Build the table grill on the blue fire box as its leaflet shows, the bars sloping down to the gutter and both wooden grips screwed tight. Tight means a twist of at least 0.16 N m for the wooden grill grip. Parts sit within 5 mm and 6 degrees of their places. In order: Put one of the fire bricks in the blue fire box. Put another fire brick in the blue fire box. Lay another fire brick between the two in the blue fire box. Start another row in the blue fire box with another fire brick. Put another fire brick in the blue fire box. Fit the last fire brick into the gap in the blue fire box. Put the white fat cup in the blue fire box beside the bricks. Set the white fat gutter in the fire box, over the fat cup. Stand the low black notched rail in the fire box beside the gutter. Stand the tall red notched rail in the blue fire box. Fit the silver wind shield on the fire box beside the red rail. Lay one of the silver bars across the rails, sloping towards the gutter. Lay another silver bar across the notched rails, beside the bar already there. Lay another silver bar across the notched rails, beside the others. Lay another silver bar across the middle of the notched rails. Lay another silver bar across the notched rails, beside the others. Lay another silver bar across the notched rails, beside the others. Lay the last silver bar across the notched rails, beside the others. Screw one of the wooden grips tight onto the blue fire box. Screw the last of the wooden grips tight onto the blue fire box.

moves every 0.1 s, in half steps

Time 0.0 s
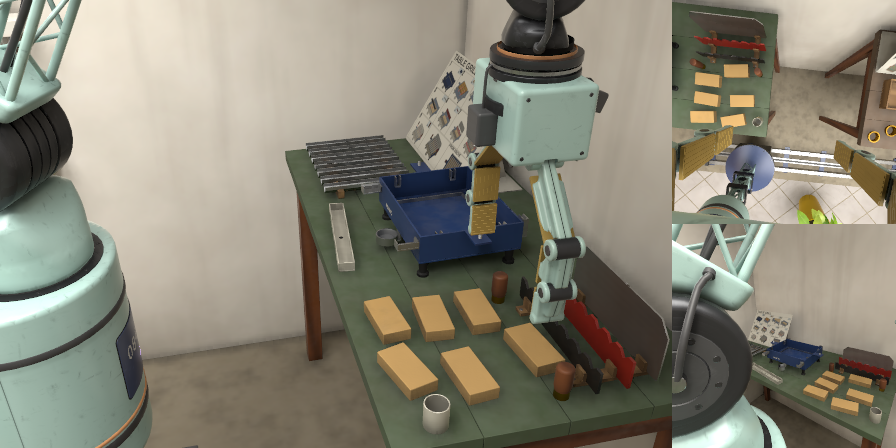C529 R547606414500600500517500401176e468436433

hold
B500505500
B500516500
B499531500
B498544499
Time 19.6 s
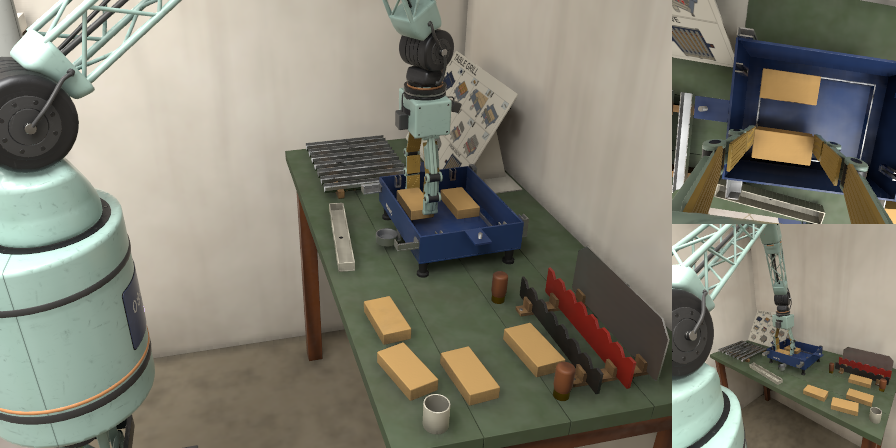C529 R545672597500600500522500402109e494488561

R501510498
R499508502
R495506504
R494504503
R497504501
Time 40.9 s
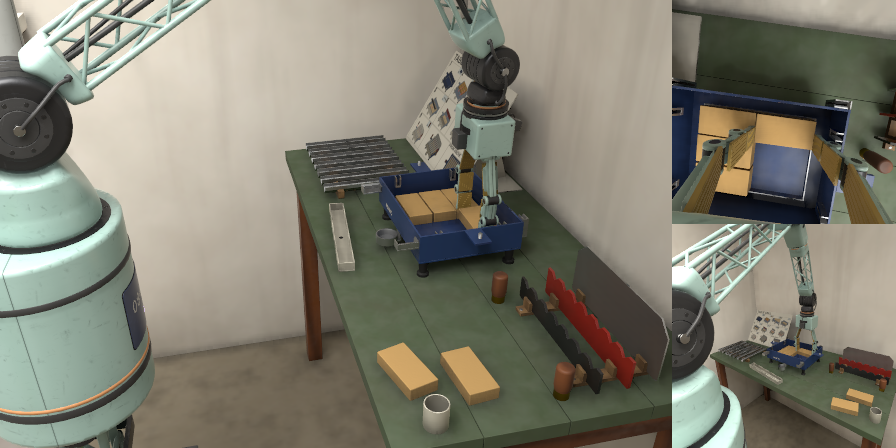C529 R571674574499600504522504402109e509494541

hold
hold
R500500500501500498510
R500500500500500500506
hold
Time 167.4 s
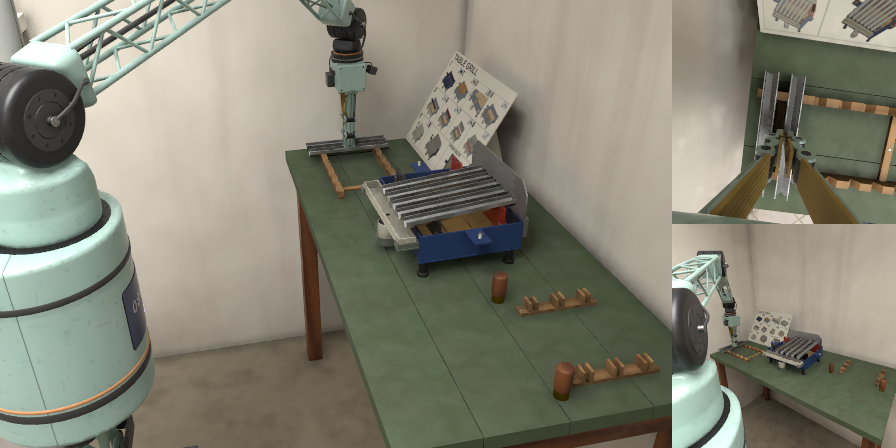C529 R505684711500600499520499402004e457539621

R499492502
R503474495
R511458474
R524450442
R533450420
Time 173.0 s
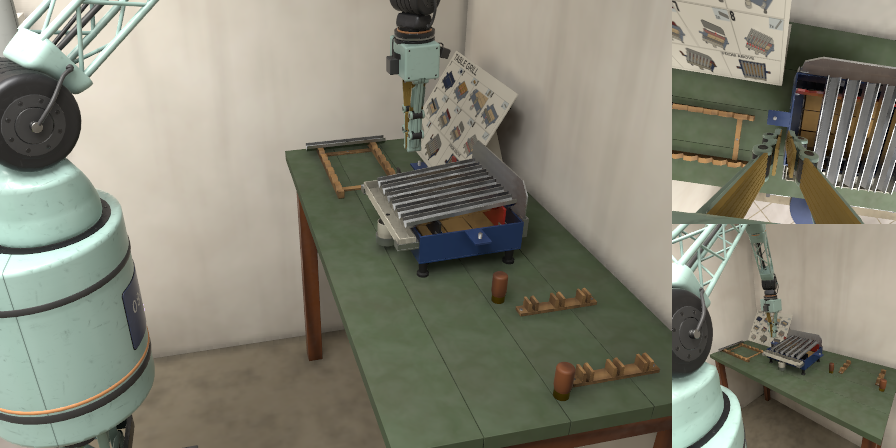C529 R542649623501600499522499402011e479481571

R463522596
R462522598
R460522597
R463524596
R463524596
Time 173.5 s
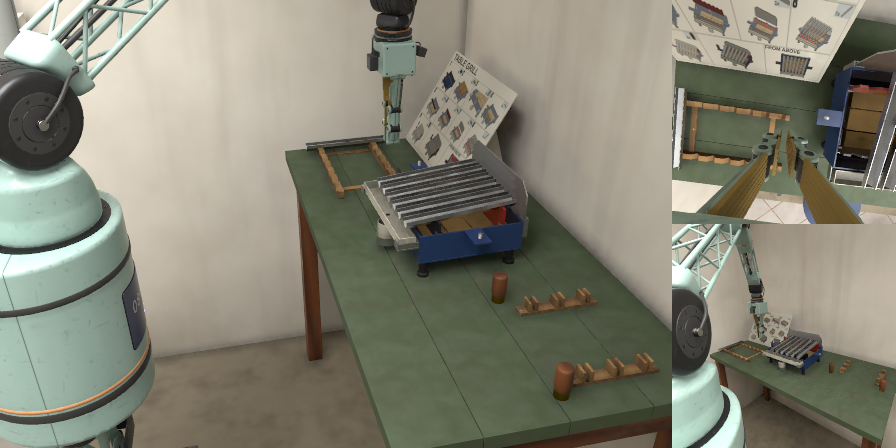C529 R531656652500600498521498402011e474492587

R463524596
R461522595
R461522595
R462524598
R464526597
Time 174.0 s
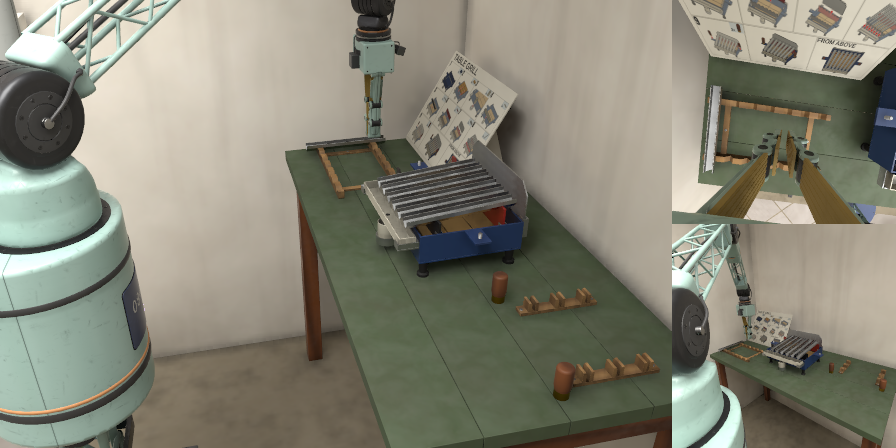C529 R520662679500600498521498402011e466507602

R463524596503502499500
R462524598
R463524596
R463526596505500499500
R464528595
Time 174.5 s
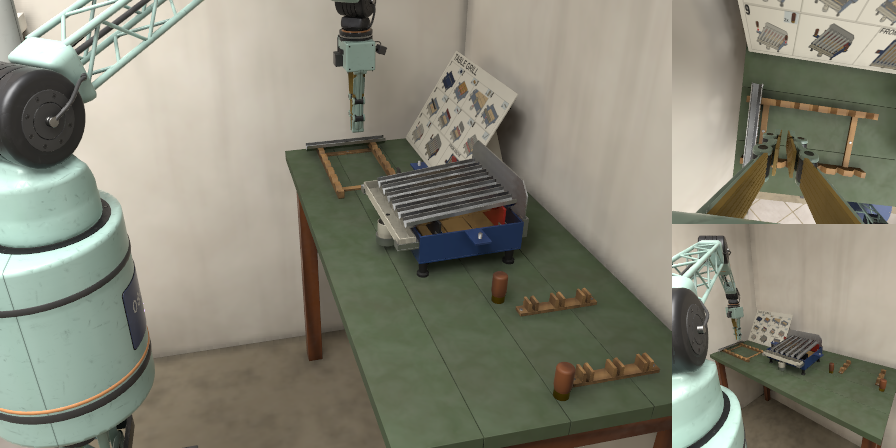C529 R510668705500600498520498402011e459527616

R466532591
R470534580
R479534557
R491530532
R498518515
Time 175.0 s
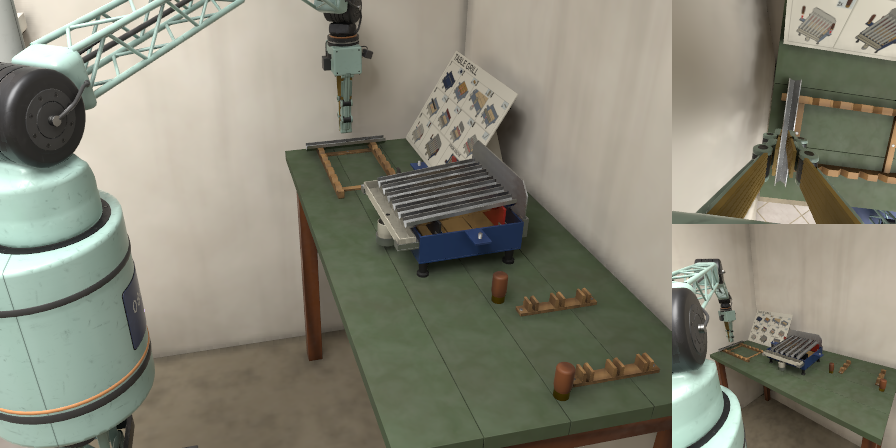C529 R503676722500600498520498402011e454549625

hold
hold
hold
R499516497
R499530497
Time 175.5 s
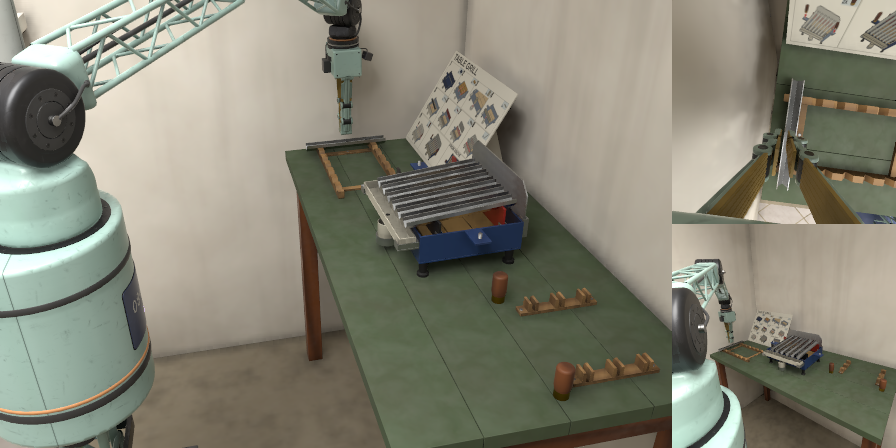C529 R503678723500600500520500402011e454548625

R499538497
R500530500
R500514500
hold
R500498500
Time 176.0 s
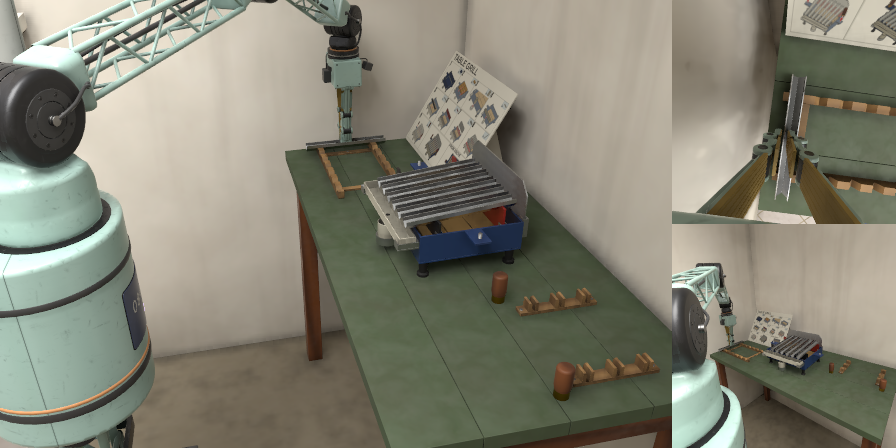C529 R503684722500600500520500402011e454552626

hold
R500502500500500500489
hold
hold
hold
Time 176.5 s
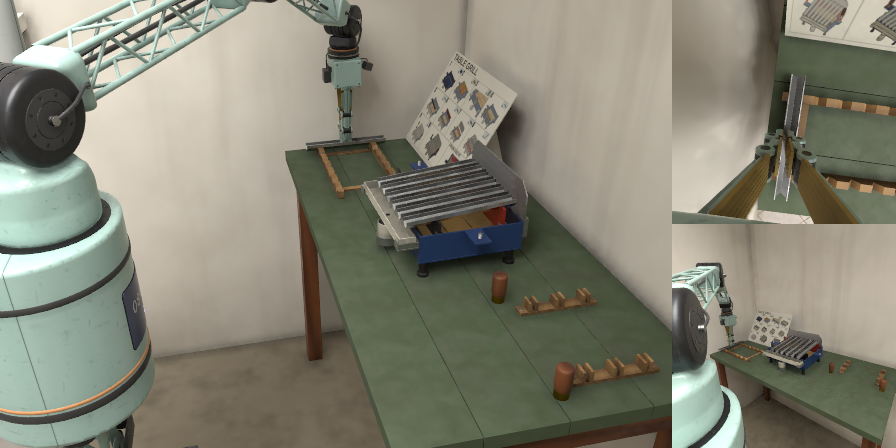C529 R503684722500600500520500402005e454552626

R500496500
R502482497
R506466485
R518456457
R529454429
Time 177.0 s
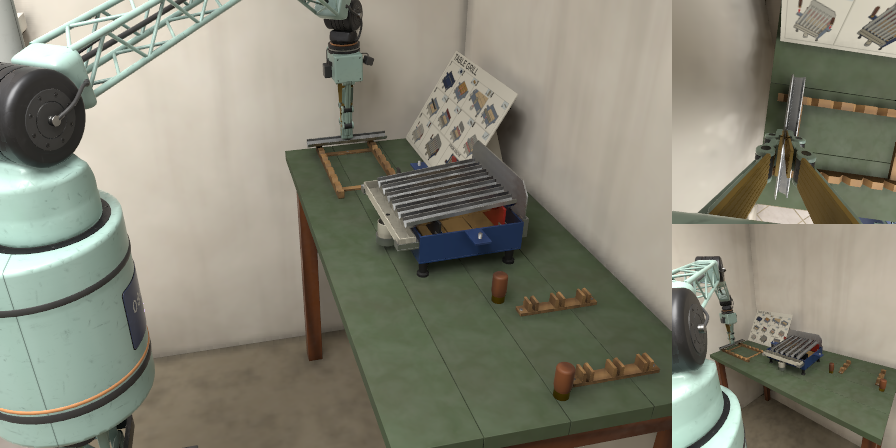C529 R504679718501600500520500402004e455542623

R538452411
R539456405
R539462405
R539464405
R540464403
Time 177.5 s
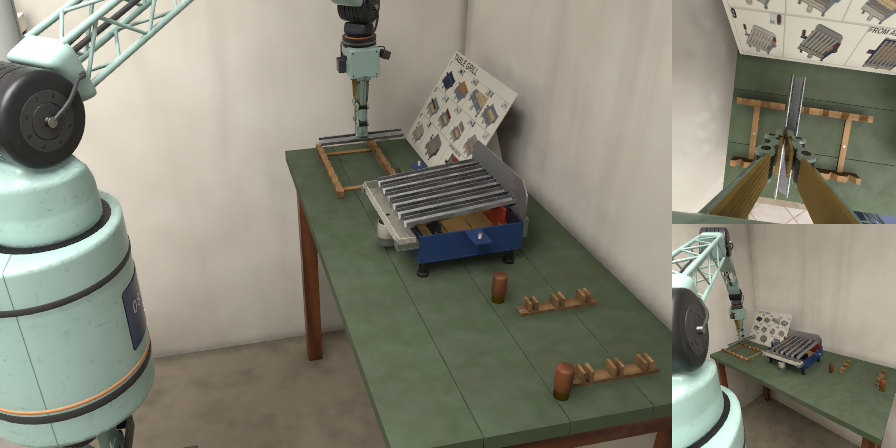C529 R515668693501600502520502402004e463515609

R540466403
R542466404495498501500
R542466404
R540466403
R539466405
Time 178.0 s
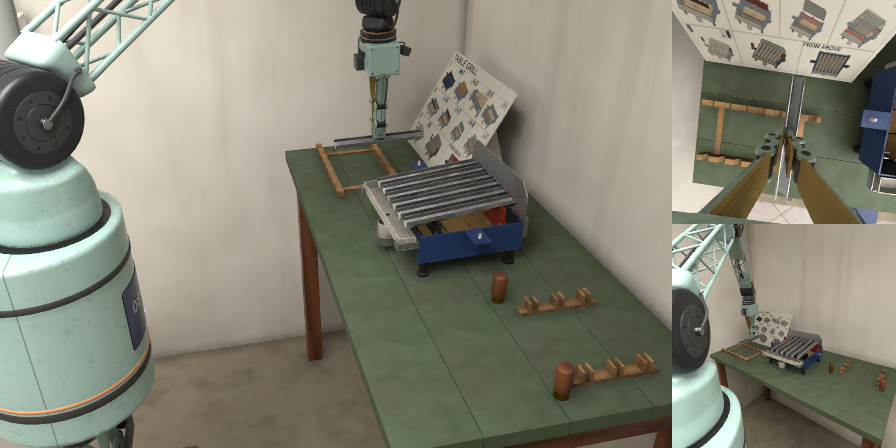C529 R526659666501600502521502402004e470498594

R539466405
R542466404
R542466404
R542466404
R543470402496498500500
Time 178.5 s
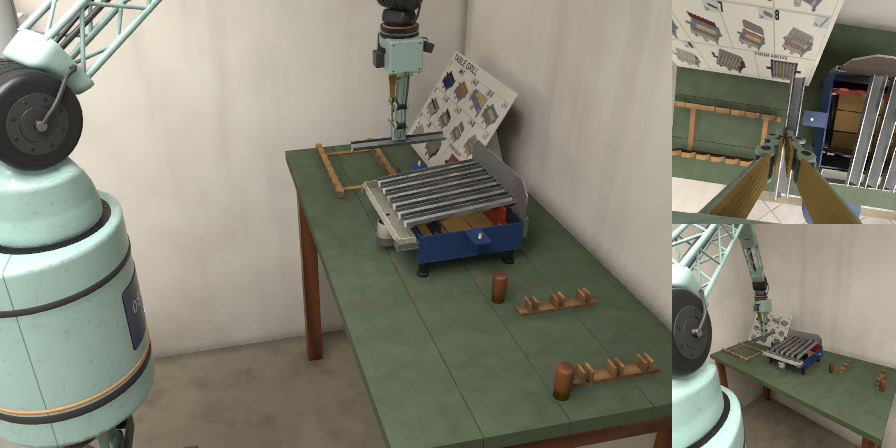C529 R536650640500600501521501402004e476484578

R543476402497498498500
R540486407498500496500
R536496414500500493500
R525512441499500490500
R514524469499500490500
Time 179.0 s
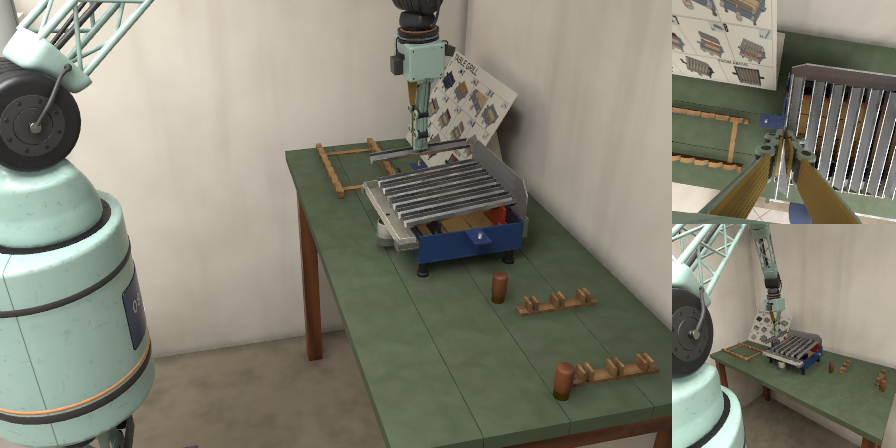C529 R546648617505600503522502402004e480476564

R505520491497500494500
hold
hold
hold
hold
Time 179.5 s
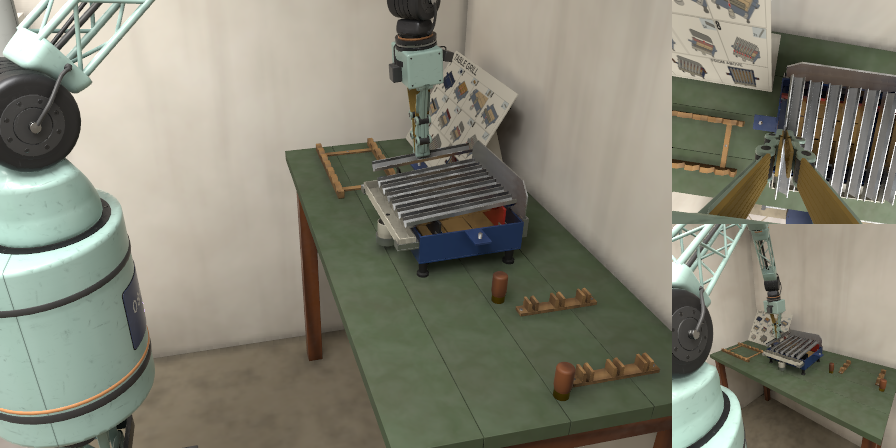C529 R546650616508600502522500402004e481477565

hold
R502502501
R502506501
R502510501
R502510501
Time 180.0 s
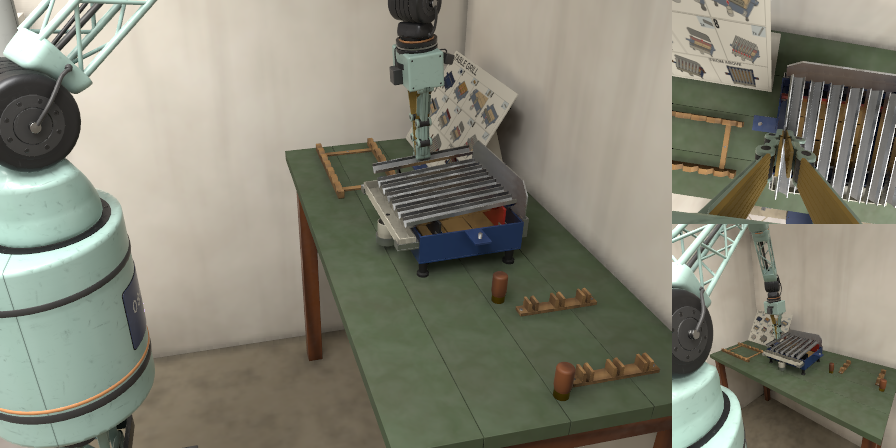C529 R547652616508600502522500402004e481478565

R500510500
R500510500
R500510500
R500510500
R498508499
